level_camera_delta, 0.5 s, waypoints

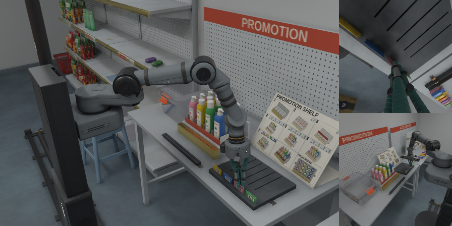R 253 909 1099, 9 99 -14, 86 0 51, 6. Base. Camera 944, -2 45 89, 100 5 0

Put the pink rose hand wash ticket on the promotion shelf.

R500450510500500500495 B500500500
